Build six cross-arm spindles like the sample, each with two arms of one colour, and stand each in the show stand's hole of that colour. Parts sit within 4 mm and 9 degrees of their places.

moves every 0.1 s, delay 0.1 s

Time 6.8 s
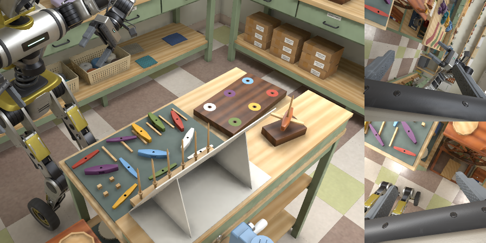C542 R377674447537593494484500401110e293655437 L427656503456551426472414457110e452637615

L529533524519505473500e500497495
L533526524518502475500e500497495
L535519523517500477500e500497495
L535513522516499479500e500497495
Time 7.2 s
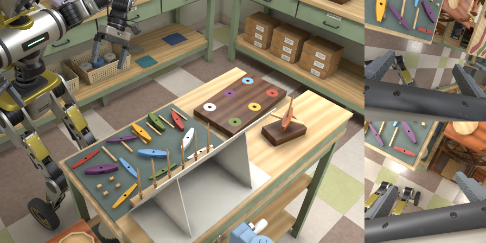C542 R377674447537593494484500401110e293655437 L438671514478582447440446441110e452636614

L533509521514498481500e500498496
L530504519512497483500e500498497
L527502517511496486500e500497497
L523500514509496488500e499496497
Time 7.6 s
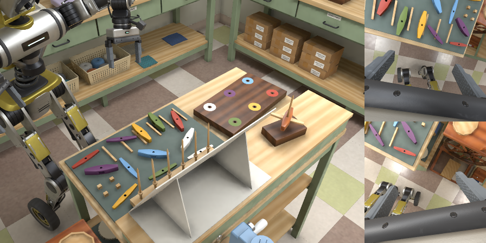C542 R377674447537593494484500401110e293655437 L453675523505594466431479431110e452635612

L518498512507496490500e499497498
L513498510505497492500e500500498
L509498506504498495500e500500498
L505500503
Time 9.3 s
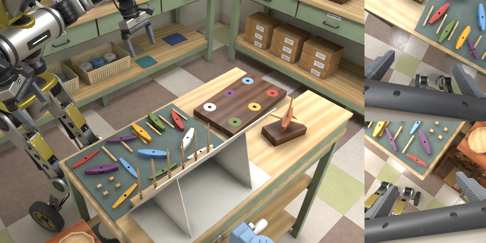C542 R396674454537593501502500400110e312655431 L465674550526595484447500415110e443634627

B500500573
B500500577
B500500580
B500500581
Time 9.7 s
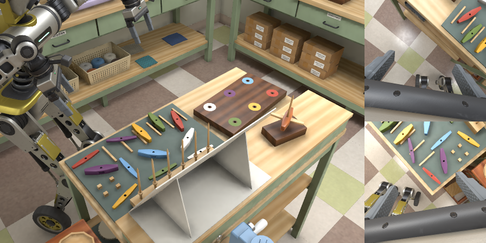C542 R418674468536593509524500403110e340655427 L464674578529595490467500406110e425634647

R500500501 B500500581
B500500579
R500500500 B500500577
B500500573
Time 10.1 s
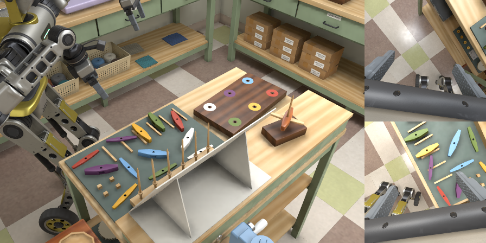C542 R437674489533593517546500411110e372655430 L456674606531595497491500400110e402634664

B500500568
B500500561
B500500554
B500500546
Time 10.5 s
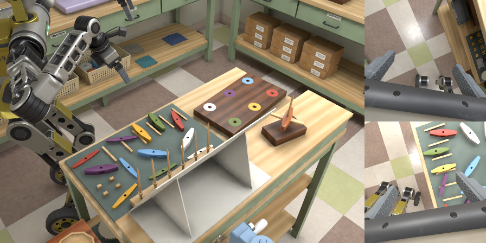C542 R449674509529593523563500422110e398655439 L444674627531595503510500401110e379634674

R499500499 B500500537
L501500499 B500500527
B500500517
R500500499 L501500499
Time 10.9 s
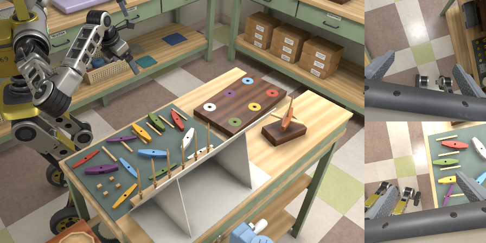C542 R453674520526593526570500429110e411655446 L437674637530595506520500402110e365634677

B507500501
B519500499
B534500500
B546500500
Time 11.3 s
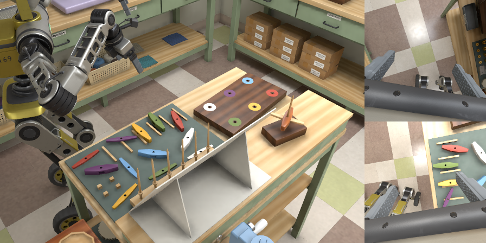C542 R457674521527593527571500429110e415655448 L441674639530595507521500402110e367634679

B555500500
B560500500
B562500500
B561500500
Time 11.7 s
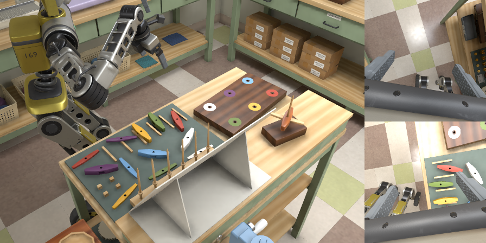C542 R480674530526593527571500429110e436655455 L464674647530595507521500402110e388634686

B557500500
B549500500
B539500500
B527500500
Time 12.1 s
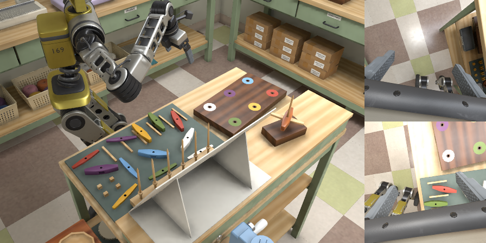C542 R503674538526593526571500429110e459655464 L486674655530595507521500402110e411634695

B513500500
B503500498
B499500492
B501500484
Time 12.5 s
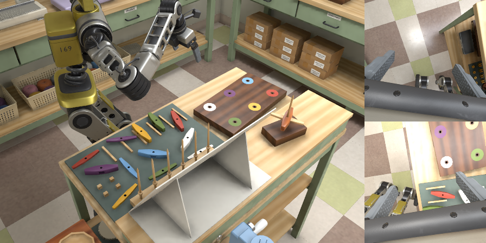C542 R507674539526593526571500429110e466655466 L491674657530595506521500402110e418634697

B503500475
R501500499 L501500499 B504500467
B504500460
B505500454
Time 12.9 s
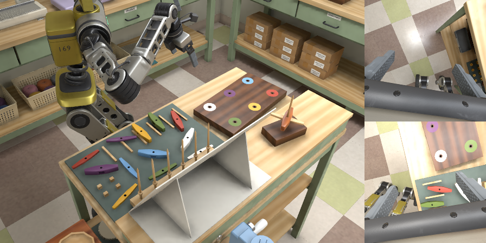C542 R504674531529593524564500424110e458655462 L498674649531595504512500401110e427634696

L501500500 B506500447
B507500441
B507499435
R499500499 L500500499 B507499430
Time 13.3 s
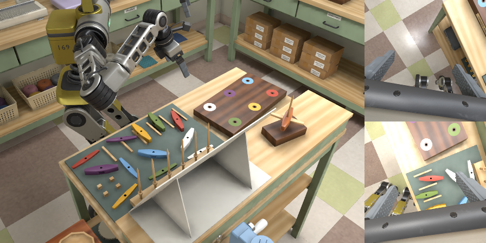C542 R498674514532593519551500414110e442655454 L511674632531595499496500400110e448634690

B508499426
B508500423
B508500420
B508500418
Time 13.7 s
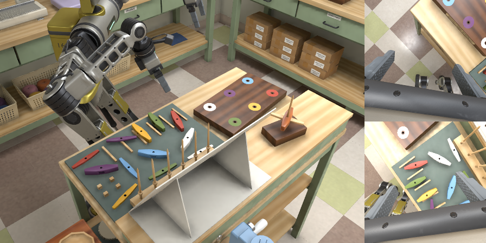C542 R484674494536593512531500405110e417655448 L523674606530595492474500403110e474634677

B509499416
B509499416
B509499416
B508499417
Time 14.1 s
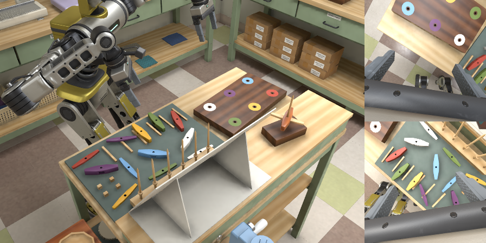C542 R464674476537593502506500400110e388655448 L530674574527595485451500413110e500634656

B508499418
B508500421
B508500424
B508500428
